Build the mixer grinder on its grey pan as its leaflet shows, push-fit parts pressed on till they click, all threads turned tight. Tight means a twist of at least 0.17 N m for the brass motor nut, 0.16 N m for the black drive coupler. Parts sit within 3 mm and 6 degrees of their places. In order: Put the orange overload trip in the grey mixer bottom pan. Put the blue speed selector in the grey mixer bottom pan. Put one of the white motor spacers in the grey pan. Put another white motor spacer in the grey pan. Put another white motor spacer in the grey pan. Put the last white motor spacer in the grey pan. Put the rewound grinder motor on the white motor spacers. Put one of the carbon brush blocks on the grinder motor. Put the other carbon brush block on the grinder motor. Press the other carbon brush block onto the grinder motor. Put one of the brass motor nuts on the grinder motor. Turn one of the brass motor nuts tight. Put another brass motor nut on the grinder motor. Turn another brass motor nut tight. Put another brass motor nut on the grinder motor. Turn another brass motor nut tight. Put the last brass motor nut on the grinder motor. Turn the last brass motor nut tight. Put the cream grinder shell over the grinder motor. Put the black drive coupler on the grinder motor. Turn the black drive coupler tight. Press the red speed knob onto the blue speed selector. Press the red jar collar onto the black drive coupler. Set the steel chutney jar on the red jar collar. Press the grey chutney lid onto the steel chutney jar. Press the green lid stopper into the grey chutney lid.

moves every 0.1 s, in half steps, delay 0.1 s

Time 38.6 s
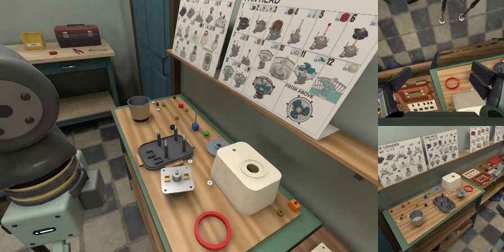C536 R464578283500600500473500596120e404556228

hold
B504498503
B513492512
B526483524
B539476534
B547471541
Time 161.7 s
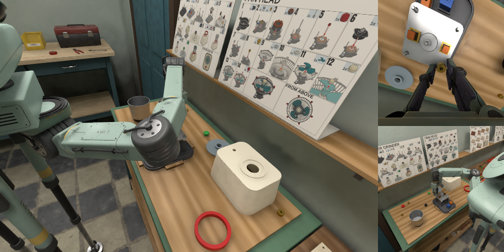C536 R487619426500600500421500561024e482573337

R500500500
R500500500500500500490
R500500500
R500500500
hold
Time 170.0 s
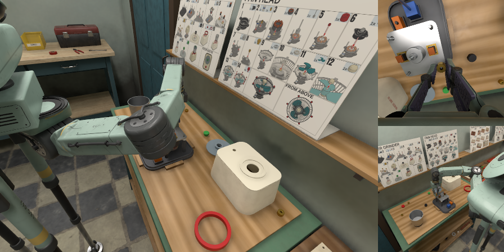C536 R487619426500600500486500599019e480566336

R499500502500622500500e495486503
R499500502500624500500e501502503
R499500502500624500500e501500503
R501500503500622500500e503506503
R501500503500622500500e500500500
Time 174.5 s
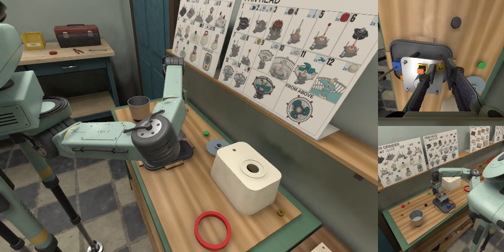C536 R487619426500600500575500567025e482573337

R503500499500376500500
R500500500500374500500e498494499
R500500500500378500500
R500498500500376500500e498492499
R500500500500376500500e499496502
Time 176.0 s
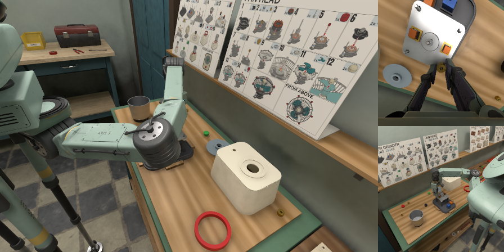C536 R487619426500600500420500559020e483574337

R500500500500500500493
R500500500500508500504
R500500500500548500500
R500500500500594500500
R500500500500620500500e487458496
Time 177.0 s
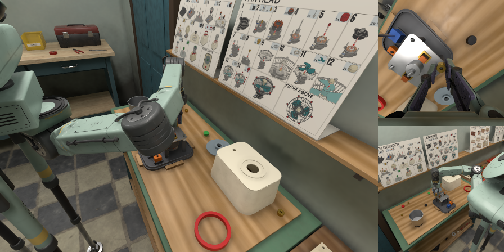C536 R487619426500600500539500592019e479563336

R501500503500624500500e502504501
R501500503501624498500e500498500
R502500501501622498500e503508503
R502498501500622500500
R502498501500624500500e500502500
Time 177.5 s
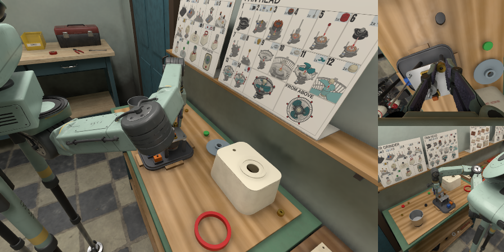C536 R487619426500600500600500505019e479563336

R502500501501624498500e500500500
R502500501499622497500e504506501
R502500501498622499500e499496502
R502500501500624500500e502504501
R503500499501624498500e498498499
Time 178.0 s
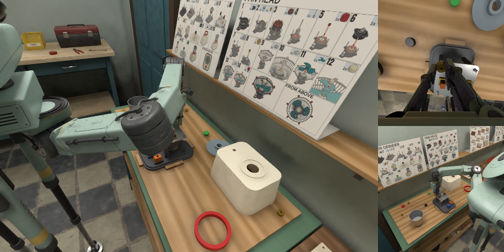C536 R487619426499600500549500413019e479562336

R503500499500626500500e498496499
R503500499500622500500e499496504
R503500499498622499500e500500500
R501500498498624499500e501502503
R500500500498622499500
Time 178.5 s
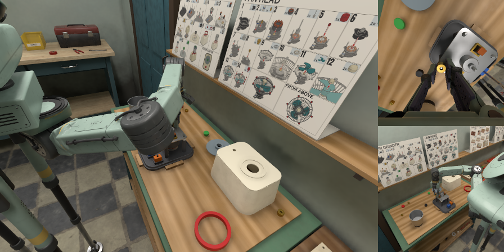C536 R487619426500600500444500417019e479562336

R500500500500616500500
R500500500500572500500
R500500500500530500500
hold
hold
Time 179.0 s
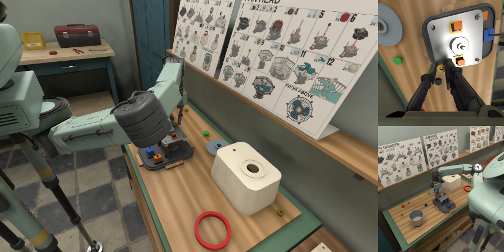C536 R487619426500600500404500471019e477557336

R500498500500498500510
R500498500500498500505
R500500500500500500500
hold
R500500500500492500500
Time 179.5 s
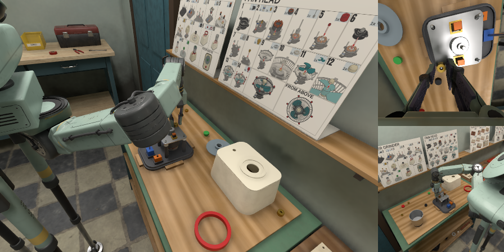C536 R487619426500600500404500471025e476557336

R500500500500452500500e511524499
R502500501500408500500
R502500501500386500500
R500498500500382500500
R498498499500378500500e515542505
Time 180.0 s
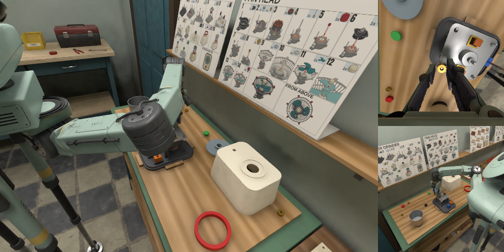C536 R488619426500600500442500419025e479563336

R500500500500382500500
R499502502500380500500
R499500502500382500500e506516502
R498500499500382500500e500500500
R500500500500380500500
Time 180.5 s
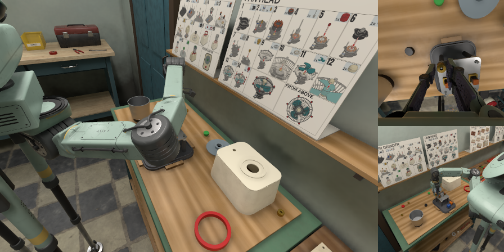C536 R487619426500600500554500416025e482572337

R500500500500380500500e500500500
R500500500500380500500e500500500
R499500497500382500500e499498497
R500502500500382500500e499496497
R501500498500380500500
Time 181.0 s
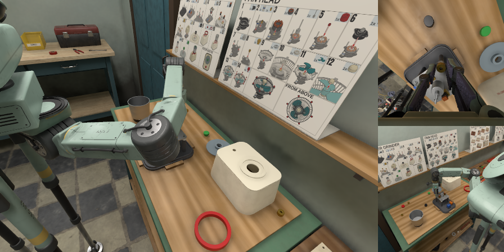C536 R487619426500600500600500497025e482572337

R500500500500380500500e499496497
R500500500500380500500e499498497
R501500498500380500500e500502500
R500500500500380500500e499498497
R502500501500382500500
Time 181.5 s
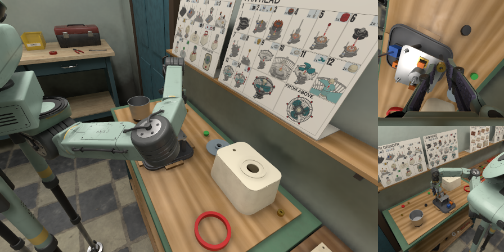C536 R487619426500600500539500592025e482572337

R500500500500382500500e499496502
R500500500499380502500e500498500
R500498500500382500500e502506501
R502500501500380500500e499498497
R500502500500380500500
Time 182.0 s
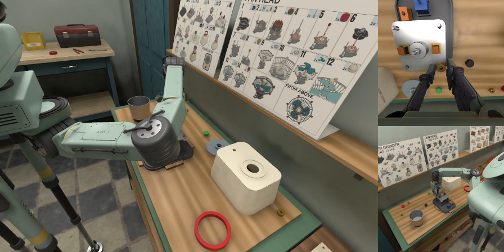C536 R487619426500600500446500584025e482573337

R500500500500390500500e505516504
R499500502500430500500
R500500500500474500500
hold
hold
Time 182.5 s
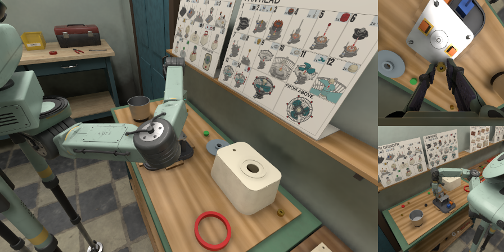C536 R487619426500600500406500535025e483575337

R500500500500500500487
hold
hold
hold
hold
hold
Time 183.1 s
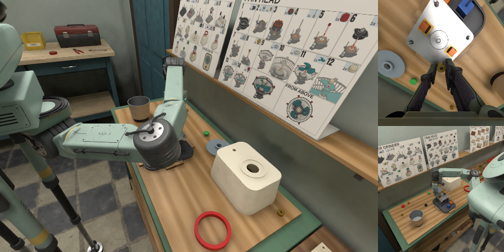C536 R487619426500600500406500535020e483575337

R500500500500508500500
R500500500500548500500
R500500500500592500500
R500500500500614500500
R500500500500618500500
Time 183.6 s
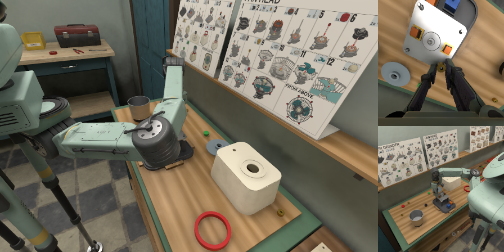C536 R487619426500600500423500564019e482572337

R500500500500618500500e485456500
R499500502500620500500
R499500502500620500500e489470501
R502500501500618500500e497492501
R502500501500618500500e497492501
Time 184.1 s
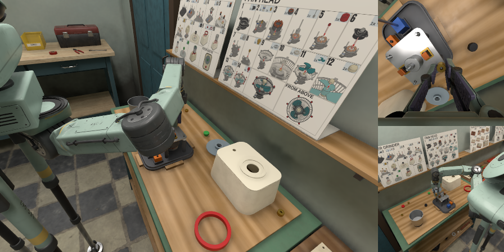C536 R487619426500600500520500598019e479563336

R501500503500620500500e501502503
R501500503498620499500e499498502
R501500503500620500500e503508503
R502500501500618500500
R502500501501620498500e502504501
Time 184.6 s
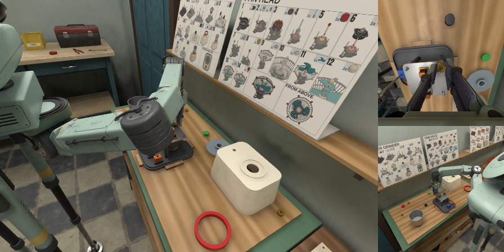C536 R487619426500600500595501530019e479563336

R502500501501620498500e500500500
R502500501500622500500e502504501
R502500501500618500500e499498502
R502500501500618500500e502504501
R502500501500618500500e500500500
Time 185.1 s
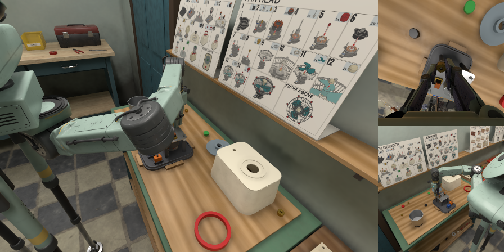C536 R487619426500600500571500430019e479562336

R502500501498620499500e498494499
R502500501498620499500e500500500
R503500499498620499500e500500500
R501500498500618500500e503506499
R500500500500612500500
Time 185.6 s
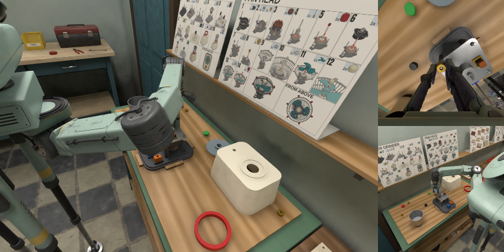C536 R487619426500600500473500404020e479562336

R499500502500572500500
hold
hold
R501500498500502500500
hold
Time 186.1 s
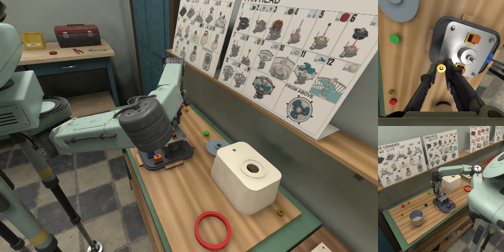C536 R487619426500600500428500431019e478560336

hold
R500500500500500500512
hold
hold
hold
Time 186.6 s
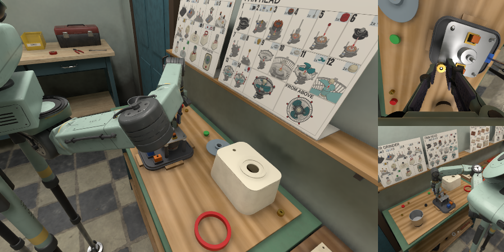C536 R487619426500600500427500431029e478560336

R500496500e502504501
R500484500e499500502
R499472504500498500500
R493474523500482500500
R486486544498466499500
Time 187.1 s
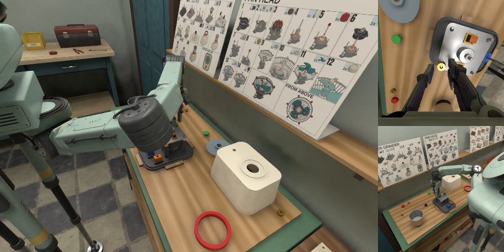C536 R487615427500600500429500430031e478560338

R482500564498452499500
R481508576500442500500
R476514585502434501500
R475518588500432500500
R473522592500430500500
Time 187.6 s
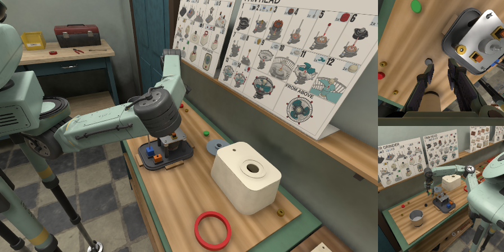C536 R482616443500600499465499406031e483562353

R474524597502428501500
R474526597502424501500
R474526597503424499500
R472528596503426499500
R472528598503424499500
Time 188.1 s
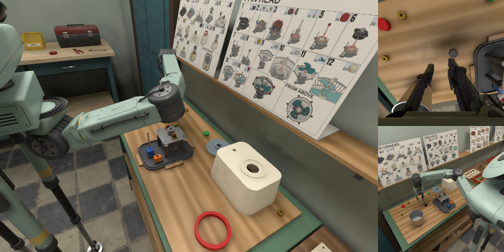C536 R475622467500600499531499405031e484569379

R473528599503424499500
R474528597502426501500
R475528595502426501500
R476528591503430499500
R477526587503432499500
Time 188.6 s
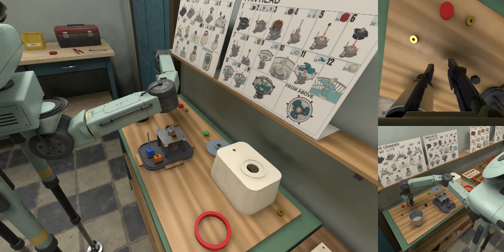C536 R467630495500600499587500451031e475577409

R478524577503440499500
R481524567503448499500
R487522557503456499500
R494516532502476501500
R498510512502492501500
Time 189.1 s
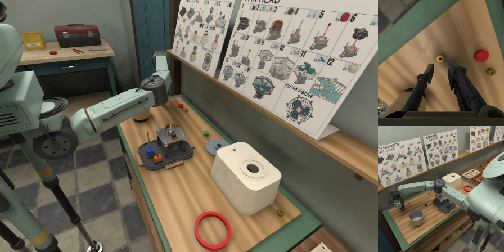C536 R462636512500600499600500495031e466581422

hold
hold
hold
R502516501
R504530501503500499500
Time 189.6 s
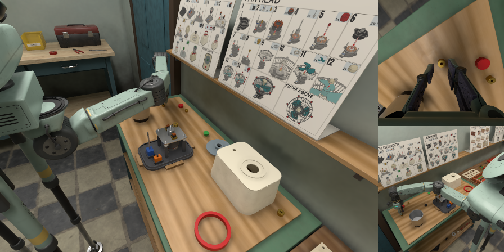C536 R461637513500600500600500498031e466582423

R504538501
R502530501
R500516500
hold
R500500500
